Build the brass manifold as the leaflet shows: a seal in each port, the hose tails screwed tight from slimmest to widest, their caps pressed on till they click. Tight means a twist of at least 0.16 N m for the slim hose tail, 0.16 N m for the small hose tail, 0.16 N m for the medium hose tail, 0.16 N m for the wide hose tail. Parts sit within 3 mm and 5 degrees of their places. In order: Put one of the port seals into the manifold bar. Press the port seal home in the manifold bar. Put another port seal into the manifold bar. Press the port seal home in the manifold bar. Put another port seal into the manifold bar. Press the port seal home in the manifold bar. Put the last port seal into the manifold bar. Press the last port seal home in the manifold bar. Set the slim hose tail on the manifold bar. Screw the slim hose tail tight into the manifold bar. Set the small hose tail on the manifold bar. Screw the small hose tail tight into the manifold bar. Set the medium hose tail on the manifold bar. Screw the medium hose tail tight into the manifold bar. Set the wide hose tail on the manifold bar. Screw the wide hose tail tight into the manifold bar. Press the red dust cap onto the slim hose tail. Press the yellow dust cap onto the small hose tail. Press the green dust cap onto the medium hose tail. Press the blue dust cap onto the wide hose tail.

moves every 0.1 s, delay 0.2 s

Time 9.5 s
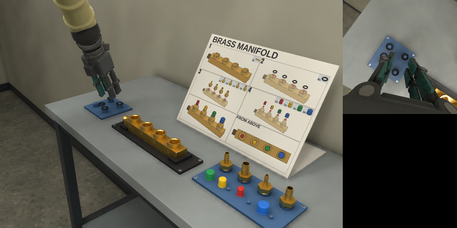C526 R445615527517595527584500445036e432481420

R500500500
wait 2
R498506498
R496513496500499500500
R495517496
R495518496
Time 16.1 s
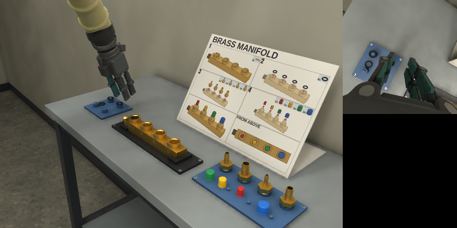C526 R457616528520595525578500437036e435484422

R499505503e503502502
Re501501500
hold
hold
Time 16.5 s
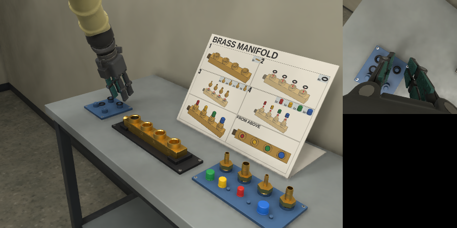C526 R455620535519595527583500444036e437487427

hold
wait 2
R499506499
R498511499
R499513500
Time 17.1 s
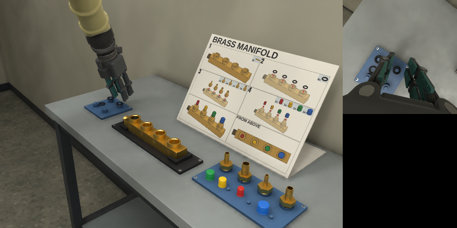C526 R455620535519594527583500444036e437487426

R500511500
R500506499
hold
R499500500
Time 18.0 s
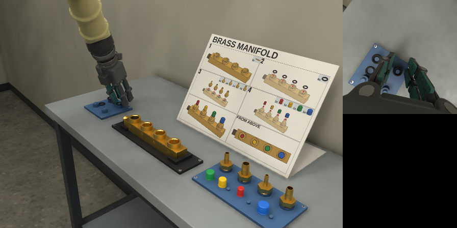C526 R454625534519594527583500444036e436488430

R500500500
hold
hold
R500500500500500500497
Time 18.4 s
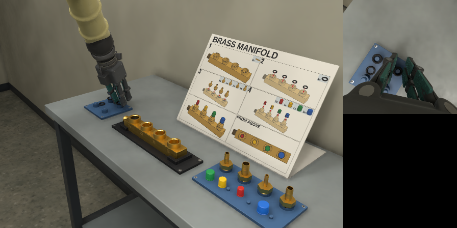C526 R454625534519594527583500444024e436488430

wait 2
R502490495
R507481486500501500500
R515478472500503500500
R522482460500506501500e506492457
R525486454500508501500e506493455
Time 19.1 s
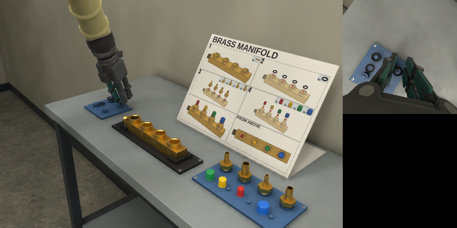C526 R456621532519594527582500443024e436486425

R526489452499508500500e502493457
R526492451499508500500e499494460
R525494453499509500500e498495462
R526496453499509500500e498496464
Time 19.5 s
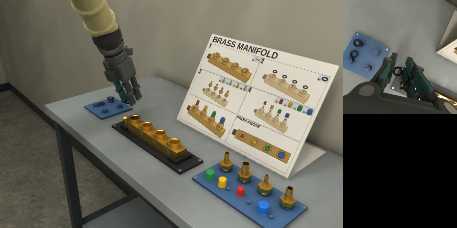C526 R466615513521595525576501435024e438483406

R525497455499509500500e497497467
R521498461500509500500e495496474
R517498469500509499500e494496482
R512499479499507499500e494496491
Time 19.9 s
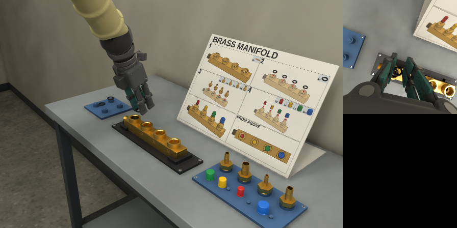C526 R477613493523595522568501426024e437481390

R507500487499505500500
R503499494
hold
hold
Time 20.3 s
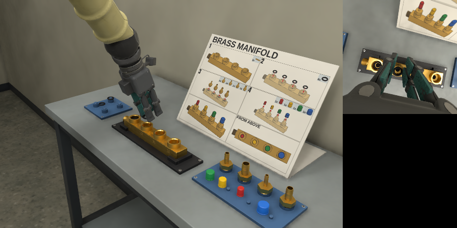C526 R483612483526595520559501420024e436480384

hold
hold
hold
hold
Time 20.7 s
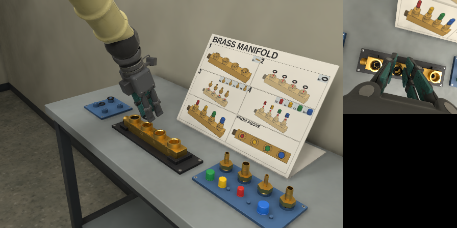C526 R483612482526595520559500419024e435480383

R499505501
R499510502
R499511502
R499509501
R499505500
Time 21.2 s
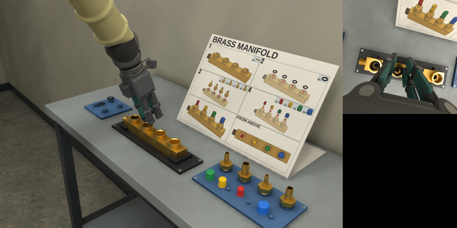C526 R483615482526595519559500419024e435480386

hold
hold
R500503500500501500512
hold
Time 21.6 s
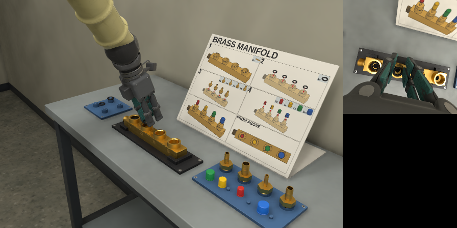C526 R483616483526595519559500419024e436480388

R500503500500500500500
hold
hold
hold
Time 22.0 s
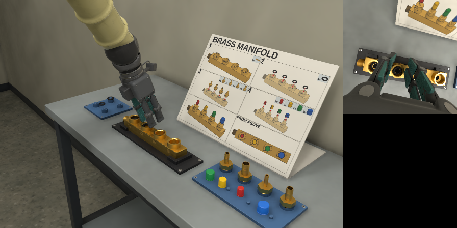C526 R483616482526595519559500419035e435480388

R499501500
hold
R499500501
R496495506
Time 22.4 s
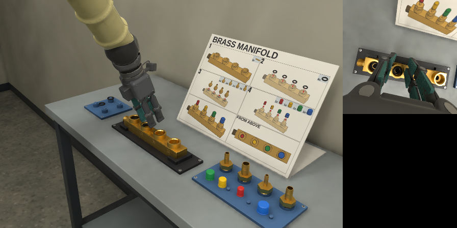C526 R483616482526595519559500419035e435480388

R491489513500499500500
R484490526500496500500e499499511
R478495537500494500500e502501521
R476500542500493500500e501502529
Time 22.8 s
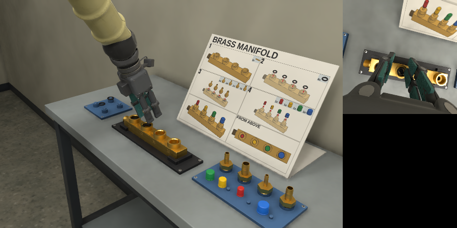C526 R480613486526595520560500420036e434479389

R474501544500493500500e501502531
R473501543500492501500e501504532
R474502543500492501500e500504532
R475502544501492500500e501506531
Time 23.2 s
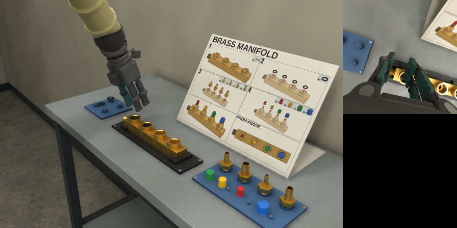C526 R469613505524595521568500426036e434479401

R474503543501492500500e501507531
R474502543501492500500e499507532
R474502543501492500500e499508531
R475503542501492500500e500509530
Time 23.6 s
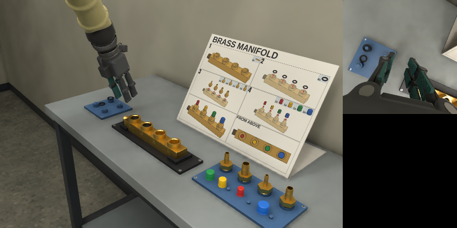C526 R458615523521595524576500435036e434482415

R477504538501492500500e500510528
R482506531501492500500e501510523
R486507524501493500500e503509518
R492507514501495499500e503507511
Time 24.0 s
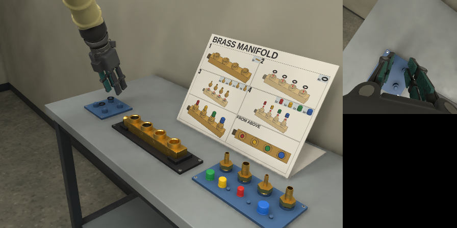C526 R448616541518595527583500445036e434485429

R496507506501496499500e503505506
R498505502e502503502
R500501500e501500500
hold
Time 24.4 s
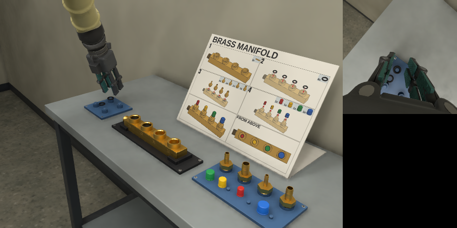C526 R444619546517594529587500451036e435489435

hold
hold
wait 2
R499506500
R499512500
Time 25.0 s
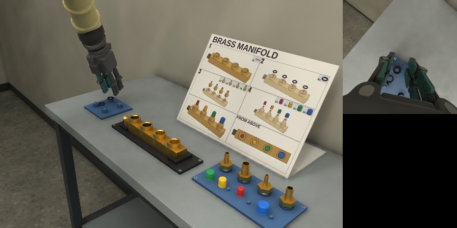C526 R445620546517594529587500451036e435489435

R500514500
R500511500
R500506499
hold
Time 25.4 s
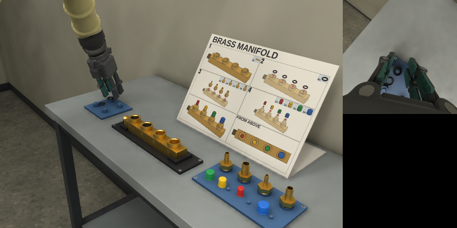C526 R444624546517594529587500451036e434489438

R499500500
hold
hold
hold
R500500500500500500486
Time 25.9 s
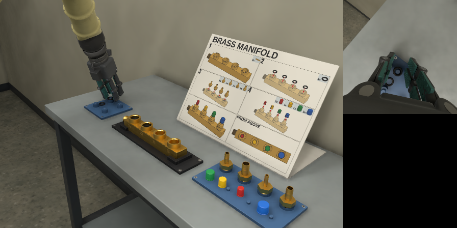C526 R444625546517594529587500451036e434490439

hold
hold
hold
hold
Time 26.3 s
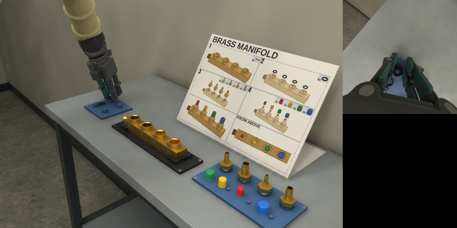C526 R444625546517594529587500451024e434490439

R500500500500500500497
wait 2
R503491495
R507483488
R515481474500502501500
R523485463499505501500e508492462
R528489458499507501500e507492461
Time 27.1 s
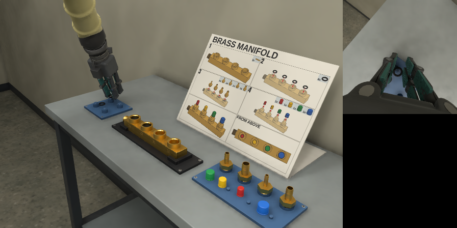C526 R446622544517594529587500451024e435488435

R527492457499508500500e504492463
R527493457499509500500e502493463
R528493456499509500500e501494463
R528493456499509500500e501494464
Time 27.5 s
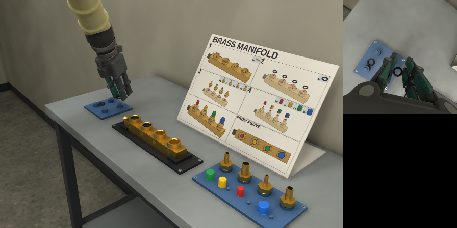C526 R457616527518594527582501443024e438485418

R528494456499509500500e500494465
R528496456500509500500e499496467
R528498456500509500500e499497468
R529498455499510500500e498498468
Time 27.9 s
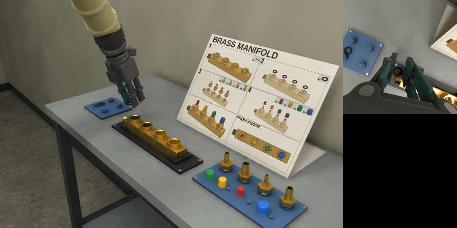C526 R468614510521595524575501434024e438482401

R528498456499510500500e498499470
R527498458499509499500e497499471
R526498460499509499500e496499474
R522499466500509499500e495498481
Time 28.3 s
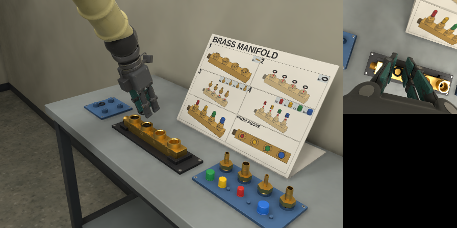C526 R482613488524595521564501423024e438482386

R517499474500508499500
R511499482499506499500
R507499489499504499500
R503499495
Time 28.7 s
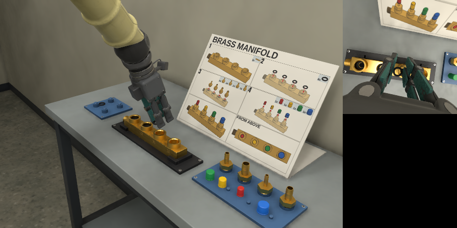C526 R490612474527594519554501416024e437482377

hold
hold
hold
hold
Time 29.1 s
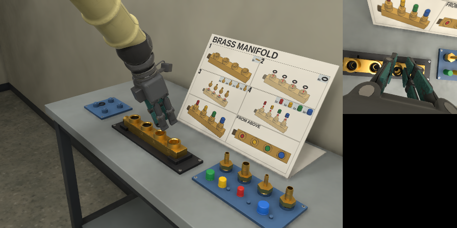C526 R493612470529594517550500414024e435481376

hold
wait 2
R500505501
R500510502
R499510502
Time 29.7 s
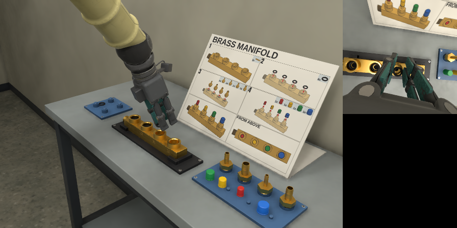C526 R493612470529594517550500414024e435481376

R499508501
hold
hold
R500502500500500501512
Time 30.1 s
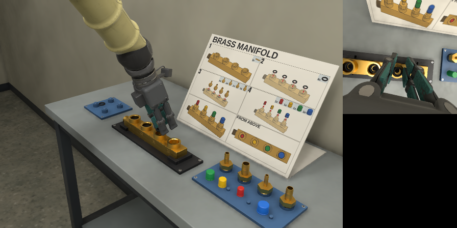C526 R493616470529594516550500414024e436481380

hold
hold
R499502500
hold
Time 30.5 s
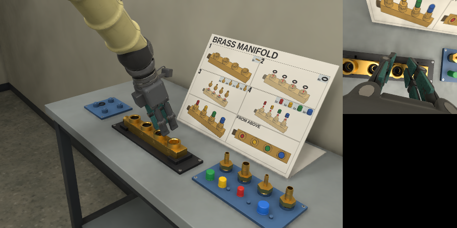C526 R493616470528595517550500414035e437481379

hold
hold
R495495506500500500496e499499500
R489489514e496497503
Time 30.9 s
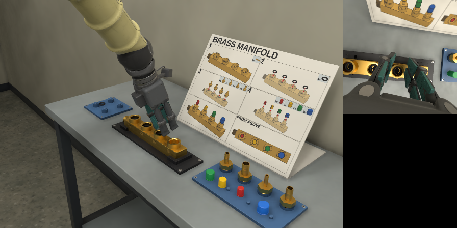C526 R493616471528594517550500414035e436481380

R480489525499499501497e496496514
R472494535498498503500e499497525
R469499541497498504500e501499532
R469501542497498505500e502501534
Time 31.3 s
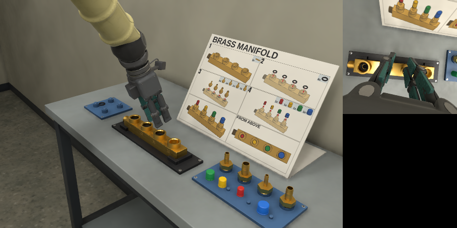C526 R487613478527595516551500414033e435480382

R468501540497498505500e503503533
R468501541497498505500e503504533
R468502541497498505500e503506533
R468503541497498505500e503507534
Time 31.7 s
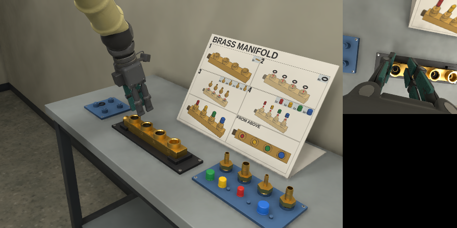C526 R473613496520597511554499416033e435480397

R468503541498498505500e502508534
R468504541498497505500e502509535
R468505541498497505500e502510536
R469506540498498505500e501512536
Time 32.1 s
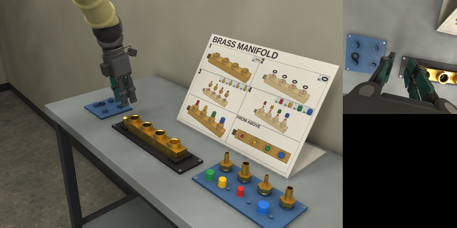C526 R461614512514599508556498417033e436482413

R470506539498498505500e501513535
R472506536498498504500e501514533
R476508530498498504500
R481510523498498505500
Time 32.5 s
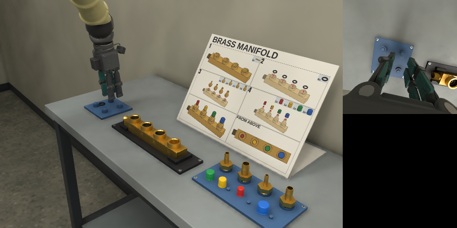C526 R446617531506600503559499419033e436487429

R489509514498498504500
R496508507
hold
R499501500
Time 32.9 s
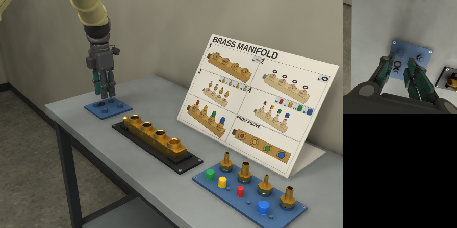C526 R439621540501600500561499421033e437493440

hold
hold
hold
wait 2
R500507500500499500500
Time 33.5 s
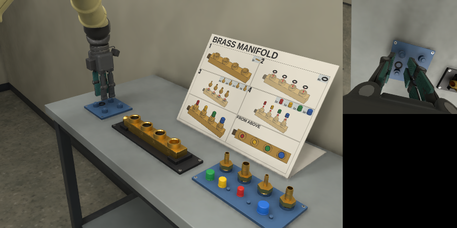C526 R439622540500600500561500421033e437493441

R500514500500498500500
R500517500500497500500
R500515499
R499508499500499500500
R499502500
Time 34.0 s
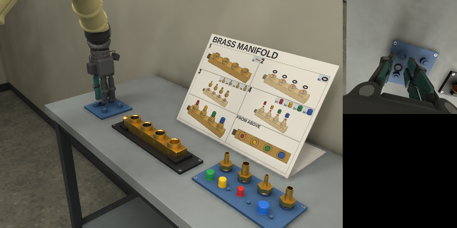C526 R439626540500600500563500423033e438495443

hold
hold
R500501501500500500488
hold
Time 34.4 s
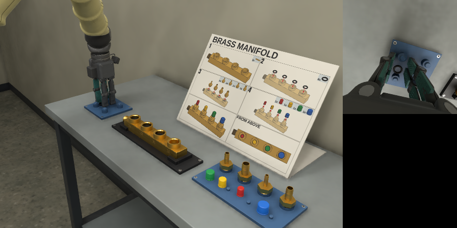C526 R439628539500600500564500423033e438496444

hold
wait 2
R499501500501500500496
Re504502497
hold
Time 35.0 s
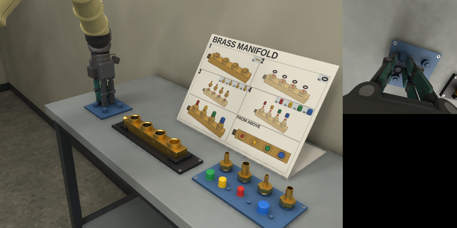C526 R439628540500600500564500423024e438496444

R500501500
R501495498
R504485495
R512478485
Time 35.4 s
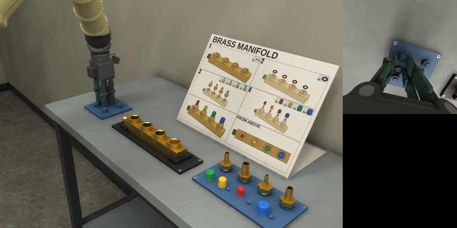C526 R439628540500600500564500423024e439497443

R524477471
R530483461e515494457
R532490459e516498457
R533492459499500500500e513498458
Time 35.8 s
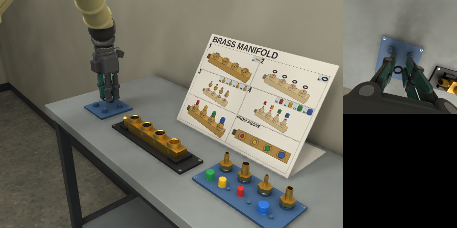C526 R446620531500600501564501423024e440493434

R532492459e512499459
R533492459e510500460
R534495458e510502459
R533497458e509504460
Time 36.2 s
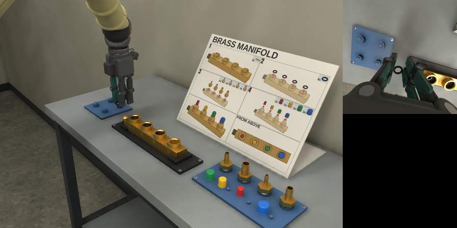C526 R460616513500600501564501423024e447492414

R533497458e508505461
R533498459e507506462
R533498458e507507462
R534499457e506508462
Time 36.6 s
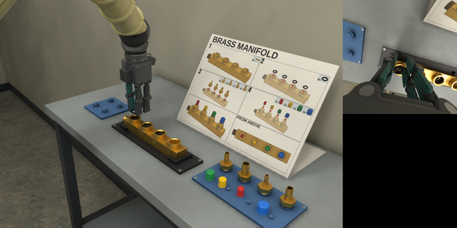C526 R475615495500600501564501423024e451494395

R533499458e505509463
R532499459e504510465
R532498461e503510467
R529499464e502510472
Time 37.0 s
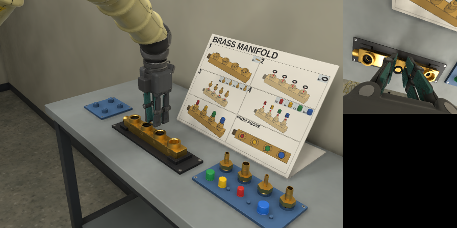C526 R489614476499600501564501423024e454498378

R524499471e501508478
R517499479e500506484
R511498487e500504491
R506498493499500499500e500502496
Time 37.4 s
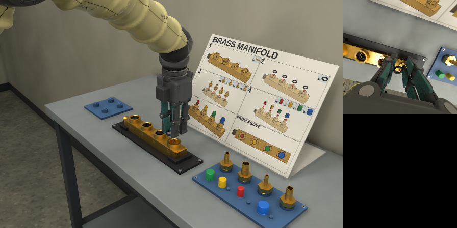C526 R501614462499600501564501423024e455502364

R502499497
hold
hold
hold
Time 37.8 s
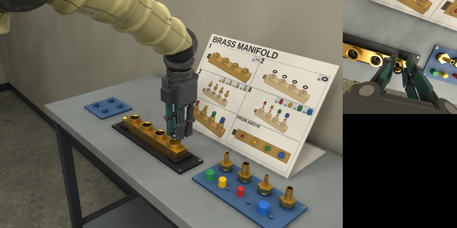C526 R503614459500600501564500423024e455503361

hold
hold
R499499501
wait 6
R499505501
R498510502
R498511502
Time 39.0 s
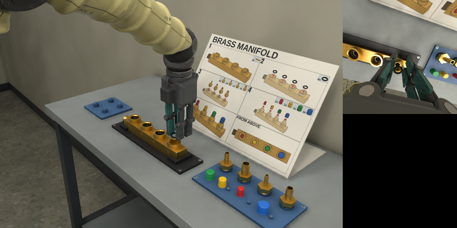C526 R503614459500600501564500423024e455503361

R499508501
hold
hold
R500503500500500500514
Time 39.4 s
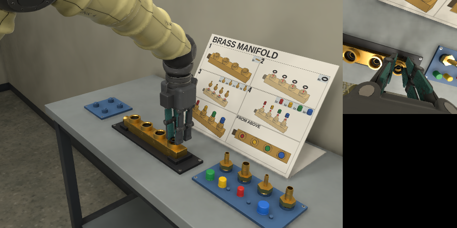C526 R503617460500600500564500423024e456504363

R499503500500500500512
hold
hold
hold
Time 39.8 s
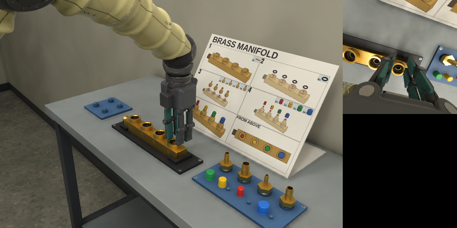C526 R503617460500600500564500424035e456504363

hold
hold
R505495495500499500505
R512489489500497500500e500506486
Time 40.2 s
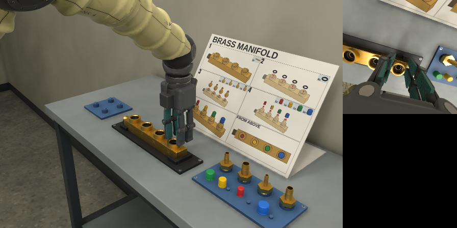C526 R503618460500600500565500424036e456504363

R523488480500491500500e504514477
R532493472500484500500
R537498468500480500500
R538500467499479500500e508524475
